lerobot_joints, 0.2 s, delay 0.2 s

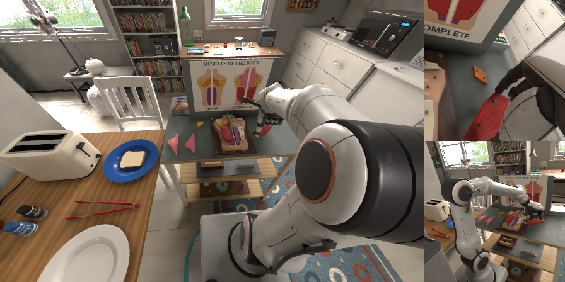R joints 15 -5 122 -39 38 37, 553 -175 862, 0 1 -100, 74 -67 0, 74, tips 22 2 177, 21 131 178, 9 63 92, -14 60 81, -31 59 74. Torso joints 328. Base. Camera 19 149 1392, 66 -6 -75, -9 -100 0
{"j1.pos": 15.3, "j2.pos": -5.1, "j3.pos": 121.8, "j4.pos": -38.7, "j5.pos": 38.0, "j6.pos": 37.2, "grip.pos": 54, "thumb_x.pos": 21.7, "thumb_y.pos": 2.0, "thumb_z.pos": 176.8, "index_x.pos": 21.1, "index_y.pos": 130.8, "index_z.pos": 177.7, "middle_x.pos": 9.0, "middle_y.pos": 63.1, "middle_z.pos": 91.7, "ring_x.pos": -14.1, "ring_y.pos": 59.8, "ring_z.pos": 81.4, "little_x.pos": -30.7, "little_y.pos": 58.5, "little_z.pos": 73.8, "t1.pos": 327.5, "forward.pos": 0.0, "left.pos": 0.0, "turn_left.pos": 0.0}

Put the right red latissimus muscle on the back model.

{"j1.pos": 7.9, "j2.pos": -2.6, "j3.pos": 118.4, "j4.pos": -54.4, "j5.pos": 54.2, "j6.pos": 60.3, "grip.pos": 43, "thumb_x.pos": 21.7, "thumb_y.pos": 7.9, "thumb_z.pos": 177.3, "index_x.pos": 21.3, "index_y.pos": 123.6, "index_z.pos": 178.4, "middle_x.pos": 9.0, "middle_y.pos": 62.6, "middle_z.pos": 92.2, "ring_x.pos": -14.4, "ring_y.pos": 59.4, "ring_z.pos": 81.7, "little_x.pos": -30.2, "little_y.pos": 58.5, "little_z.pos": 73.8, "t1.pos": 327.5, "forward.pos": 0.0, "left.pos": 0.0, "turn_left.pos": 0.0}
